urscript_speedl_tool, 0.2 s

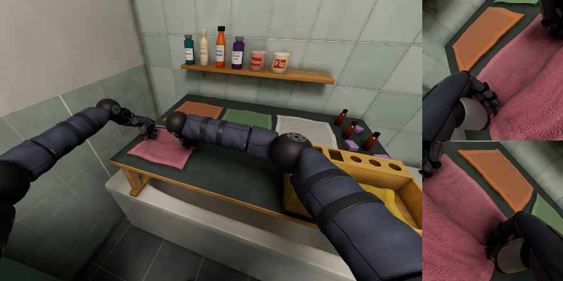R -100 448 512, 0 100 3, 12 -3 99, 0, tips 17 46 120, 21 63 125, 4 61 125, -12 57 122, -28 58 109. L -276 448 573, 1 100 3, -52 3 -85, 0, tips 17 -51 119, 21 -57 125, 3 -60 126, -13 -54 122, -28 -56 109. Base. Head -3 39. Camera 464, 0 63 78, 100 0 0

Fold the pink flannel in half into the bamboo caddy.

speedl(in_tool([0.000, 0.004, -0.022, 0.00, -0.01, 0.00]), a=5) # right
rq_move(255) # right
set_thumb([0.000, 0.000, 0.000]) # right
set_index([0.003, -0.005, 0.001]) # right
set_middle([0.000, 0.000, 0.000]) # right
set_ring([0.000, 0.000, 0.000]) # right
set_little([0.000, 0.000, 0.000]) # right
speedl(in_tool([-0.002, 0.000, -0.023, 0.00, 0.00, 0.00]), a=5) # left
rq_move(255) # left
set_thumb([0.000, 0.000, 0.000]) # left
set_index([0.000, 0.000, 0.000]) # left
set_middle([0.000, 0.000, 0.000]) # left
set_ring([0.000, 0.000, 0.000]) # left
set_little([0.000, 0.000, 0.000]) # left
set_base([0.000, 0.000, 0.00])
set_head([0.00, 0.00])
